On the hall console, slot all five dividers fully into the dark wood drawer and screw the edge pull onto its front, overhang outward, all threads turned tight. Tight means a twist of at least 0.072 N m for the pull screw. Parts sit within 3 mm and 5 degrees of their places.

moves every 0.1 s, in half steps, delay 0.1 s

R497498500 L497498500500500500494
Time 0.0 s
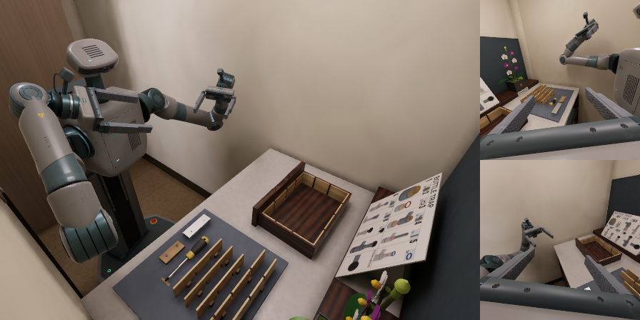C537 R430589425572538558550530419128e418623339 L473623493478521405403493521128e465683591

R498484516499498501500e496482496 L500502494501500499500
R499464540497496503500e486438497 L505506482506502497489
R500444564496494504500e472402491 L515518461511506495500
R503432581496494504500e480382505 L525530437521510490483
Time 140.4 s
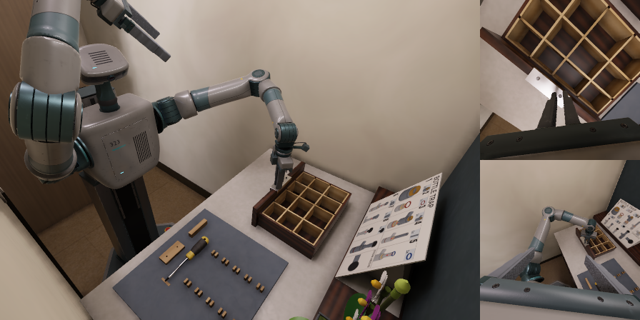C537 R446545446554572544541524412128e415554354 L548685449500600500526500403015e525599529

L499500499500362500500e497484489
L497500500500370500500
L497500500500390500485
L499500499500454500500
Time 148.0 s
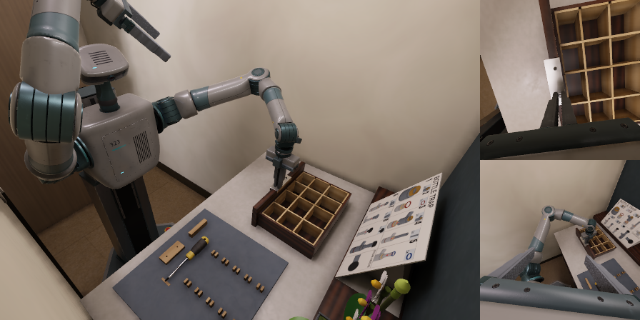C537 R446546446554572544541524412128e414554354 L548685449500600500570500428008e525598529

L497498500500642500500e504516499
L497498500500642500500
L497498500500642500500
L497498500500642500500e504514499
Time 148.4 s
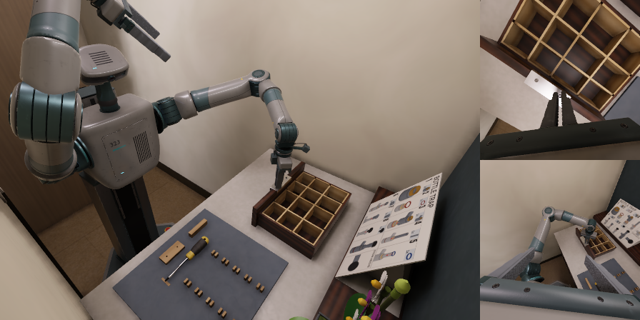C537 R446546446554572544541524412128e414554354 L548685449500600500498500400008e525600529

L497498500500640500500
L497498500500640500500
L497498500500642500500e503510497
L497498500500642500500
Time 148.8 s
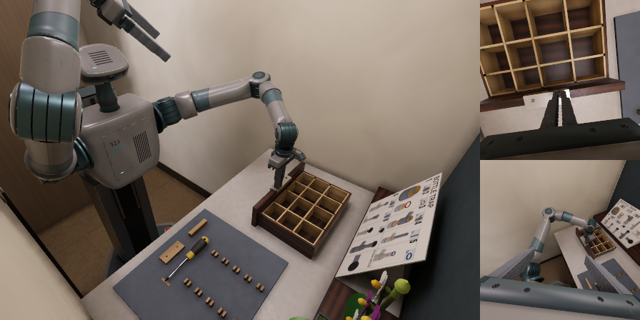C537 R446545446554572544541524412128e414554354 L548685449500600500428500431008e526602530

L497498500500642500500
L497498500500642500500
L497498500500642500500e503512497
L497498500500642500500
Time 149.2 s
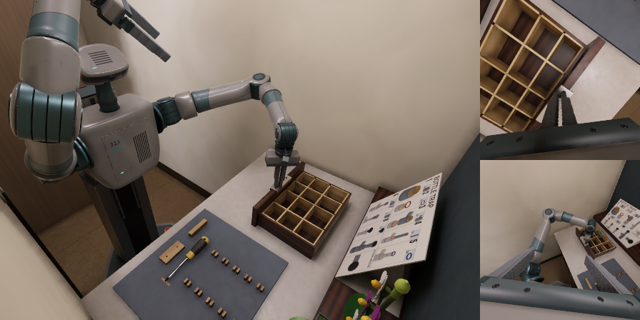C537 R446546446554572544541524412128e414554354 L548685449500600500400500503008e526604530

L497498500500642500500
L497498500500642500500
L497498500500642500500e503508497
L496498499500642500500
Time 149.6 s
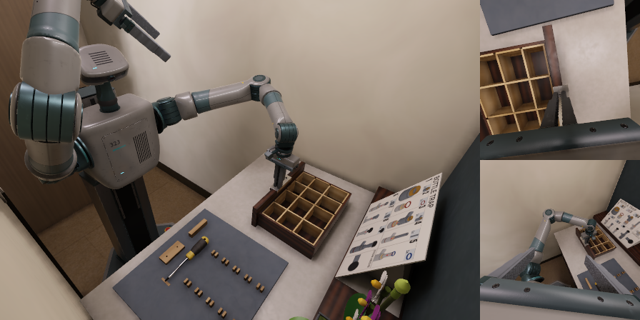C537 R446546446554572544541524412128e414554354 L548685449500600500432500573008e526606531

L497498500500642500500
L497496500500642500500
L497496500500642500500e501508499
L497496500500642500500
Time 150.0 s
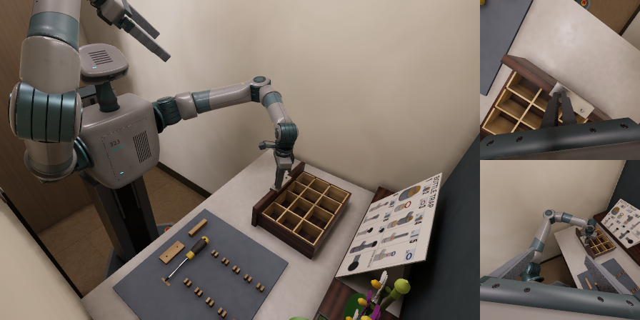C537 R446545446554572544541524412128e415554354 L548685449500600500504500600008e526608531

L497496500500640500500
L497496500501632499500
L497496500499616499500e501504496
L497496500499580499500
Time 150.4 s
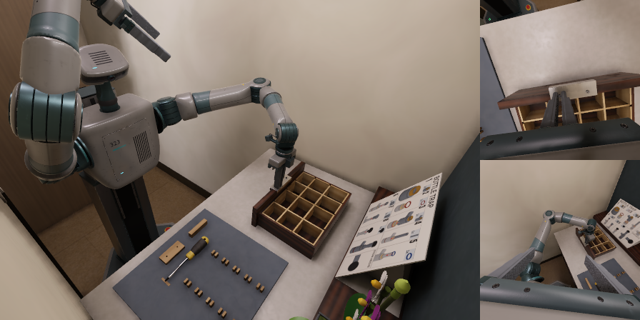C537 R446546446554572544541524412128e414554354 L548685449500600500573500569008e527610531

L497498500500544500500
hold
hold
hold
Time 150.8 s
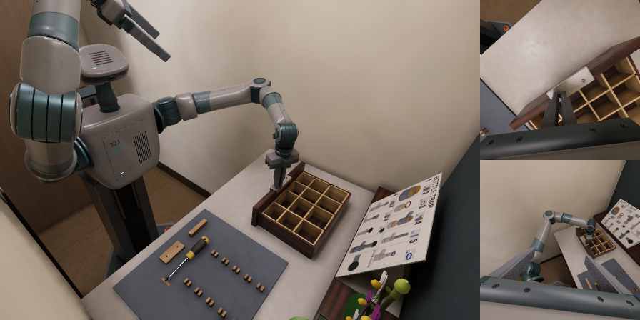C537 R446545446554572544541524412128e414554354 L548685449500600500592500540007e527609531

L497498500
L497498500500482500510
L497498500500450500507
L497500500500414500500
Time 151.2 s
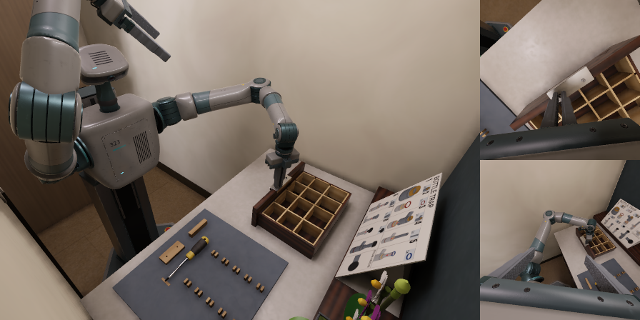C537 R446545446554572544541524412128e414554354 L548685449500600500591500541018e527609531

L497498500500384500500
L497498500501368499500e500490494
L497498500501360499500
L496498499500358500500
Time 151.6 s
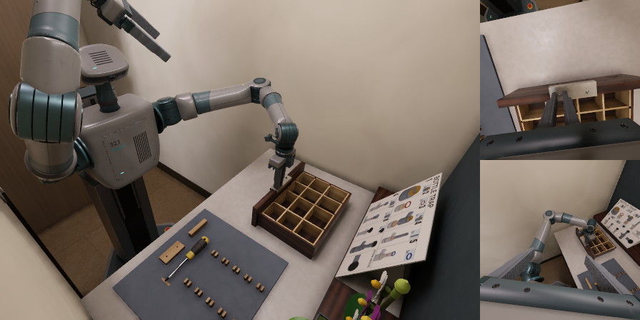C537 R446546446554572544541524412128e414554354 L548685449500600500556500583014e527609531

L496498499499356499500e499490499
L497498500500356500500
L497498500500356500500
L497498500500356500500e499488496
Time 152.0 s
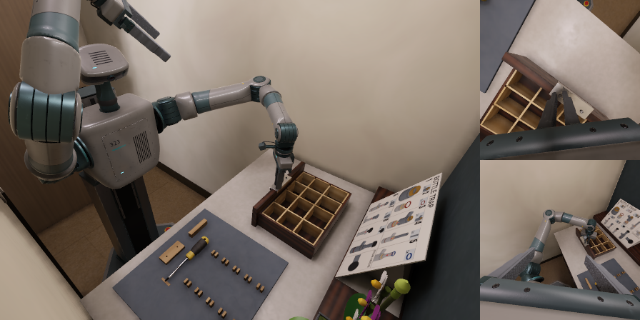C537 R446546446554572544541524412128e414554354 L548685449500600500480500598014e526607531

L497498500500356500500
L497498500500362500500
L497498500500372500500
L497498500500418500485
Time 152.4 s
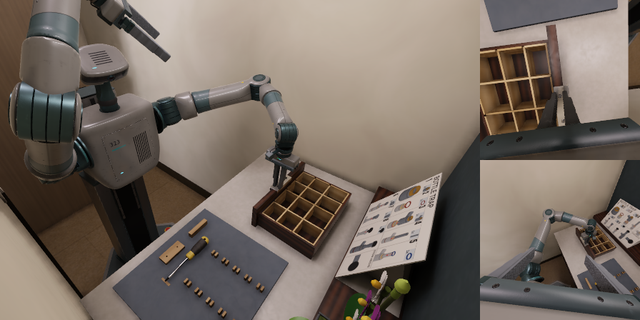C537 R446546446554572544541524412128e414554354 L548685449500600500416500554014e526605530

L497498500500488500500
L497498500500556500500e501502496
L497498500500604500500
L497498500500630500500
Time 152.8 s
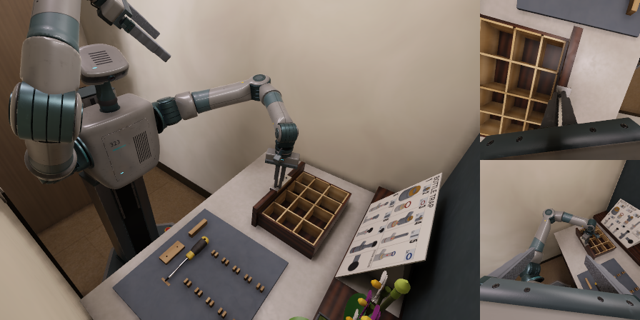C537 R446546446554572544541524412128e414554354 L548685449500600500406500534008e526606531

L497498500500640500500e503510497
L497498500500642500500
L496498499500644500500
L496500499500644500500e503510494
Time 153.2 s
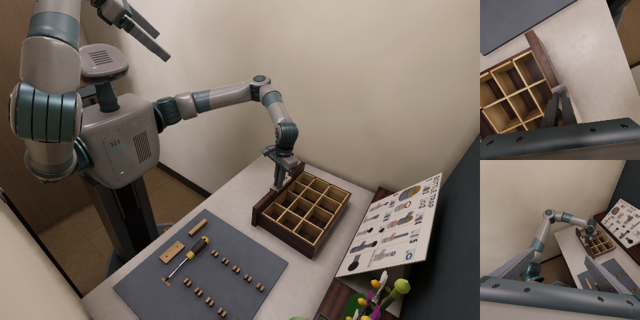C537 R446545446554572544541524412128e415554354 L548685449500600500453500588008e526607531

L497500500500644500500
L497500500500644500500
L497500500500644500500e501510501
L497500500500638500500
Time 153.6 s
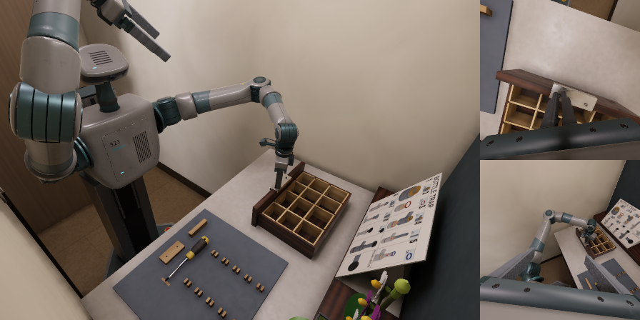C537 R446546446554572544541524412128e414554354 L548685449500600500531500595008e527608531

L497500500500626500500
L497500500500598500500
L499500499500562500500
hold
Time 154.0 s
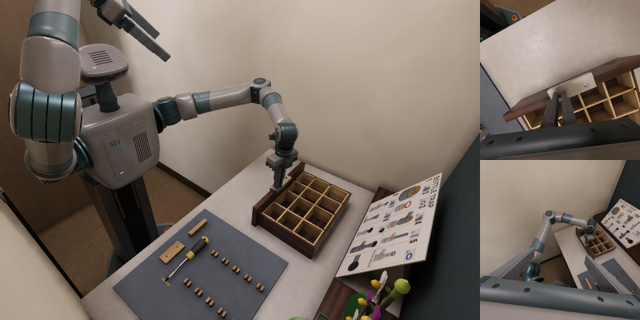C537 R446545446554572544541524412128e415554354 L548685449500600500585500552008e527610531

hold
hold
hold
L497500500500498500510
